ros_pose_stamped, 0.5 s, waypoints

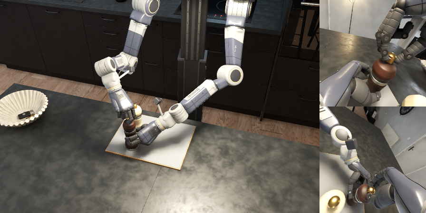R 526 -211 1099, 0 0 -100, 70 72 0, 13, tips 15 33 124, 24 60 125, 6 61 125, -10 41 58, -21 40 53. L 526 -206 994, -21 -80 -56, -97 25 0, 40, tips 16 -20 124, 23 -75 125, 6 -75 125, -10 -42 56, -22 -42 51. Base. Camera 1462 131 2014, -74 -16 -66, -18 98 -3
right_pose: {position: {x: 0.5258, y: -0.2110, z: 1.0991}, orientation: {x: -0.375, y: -0.927, z: 0.001, w: 0.001}}
right_gripper: {position: 0.0131}
right_thumb: {thumb_x: 0.0148, thumb_y: 0.0326, thumb_z: 0.1241}
right_index: {index_x: 0.0242, index_y: 0.0603, index_z: 0.1250}
right_middle: {middle_x: 0.0061, middle_y: 0.0612, middle_z: 0.1249}
right_ring: {ring_x: -0.0099, ring_y: 0.0408, ring_z: 0.0578}
right_little: {little_x: -0.0214, little_y: 0.0402, little_z: 0.0527}
left_pose: {position: {x: 0.5264, y: -0.2059, z: 0.9936}, orientation: {x: 0.540, y: -0.699, z: 0.287, w: 0.371}}
left_gripper: {position: 0.0399}
left_thumb: {thumb_x: 0.0155, thumb_y: -0.0203, thumb_z: 0.1240}
left_index: {index_x: 0.0235, index_y: -0.0748, index_z: 0.1251}
left_middle: {middle_x: 0.0059, middle_y: -0.0755, middle_z: 0.1247}
left_ring: {ring_x: -0.0100, ring_y: -0.0421, ring_z: 0.0561}
left_little: {little_x: -0.0220, little_y: -0.0420, little_z: 0.0507}
base: {forward: 0.0000, left: 0.0000, turn_left: 0.000}

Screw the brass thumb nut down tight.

right_pose: {position: {x: 0.5264, y: -0.2100, z: 1.0983}, orientation: {x: -0.787, y: -0.617, z: 0.000, w: -0.001}}
right_gripper: {position: 0.0004}
right_thumb: {thumb_x: 0.0164, thumb_y: 0.0444, thumb_z: 0.1208}
right_index: {index_x: 0.0229, index_y: 0.0543, index_z: 0.1231}
right_middle: {middle_x: 0.0058, middle_y: 0.0553, middle_z: 0.1228}
right_ring: {ring_x: -0.0098, ring_y: 0.0435, ring_z: 0.0555}
right_little: {little_x: -0.0217, little_y: 0.0420, little_z: 0.0508}
left_pose: {position: {x: 0.5260, y: -0.2061, z: 0.9926}, orientation: {x: 0.540, y: -0.698, z: 0.286, w: 0.372}}
left_gripper: {position: 0.0249}
left_thumb: {thumb_x: 0.0177, thumb_y: -0.0526, thumb_z: 0.1137}
left_index: {index_x: 0.0217, index_y: -0.0586, index_z: 0.1216}
left_middle: {middle_x: 0.0061, middle_y: -0.0589, middle_z: 0.1199}
left_ring: {ring_x: -0.0101, ring_y: -0.0423, ring_z: 0.0560}
left_little: {little_x: -0.0214, little_y: -0.0412, little_z: 0.0510}
base: {forward: -0.0001, left: 0.0000, turn_left: 0.000}
